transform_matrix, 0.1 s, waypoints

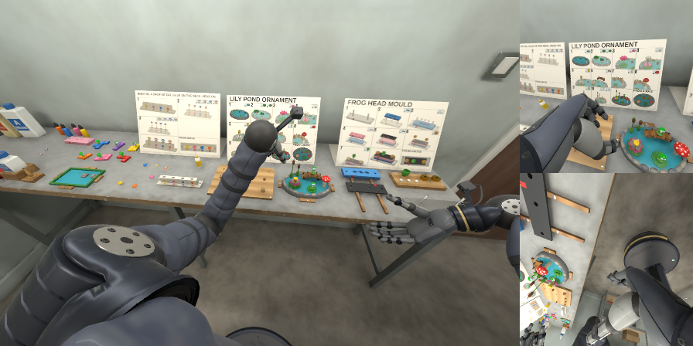R 557 -61 129, -21 98 -4, -9 -6 -99, 96, tips 15 -12 123, 21 106 124, 4 106 125, -13 107 122, -28 104 102. L 561 278 182, 45 -26 -86, -52 -85 -1, 25, tips 15 -19 124, 15 -75 125, 6 -43 74, -10 -40 66, -22 -39 60. Base. Head 35 42. Camera 119 48 547, 61 43 -67, 57 -82 0
right matrix: 0.974 -0.090 -0.209 0.557 0.205 -0.060 0.977 -0.061 -0.101 -0.994 -0.040 0.129; gripper: 0.096; thumb: 0.015 -0.012 0.123; index: 0.021 0.106 0.124; middle: 0.004 0.106 0.125; ring: -0.013 0.107 0.122; little: -0.028 0.104 0.102
left matrix: 0.727 -0.522 0.447 0.561 -0.451 -0.853 -0.263 0.278 0.518 -0.011 -0.855 0.182; gripper: 0.025; thumb: 0.015 -0.019 0.124; index: 0.015 -0.075 0.125; middle: 0.006 -0.043 0.074; ring: -0.010 -0.040 0.066; little: -0.022 -0.039 0.060
base: 0.000 0.000 0.000
head: 0.611 0.734

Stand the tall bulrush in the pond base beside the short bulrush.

done
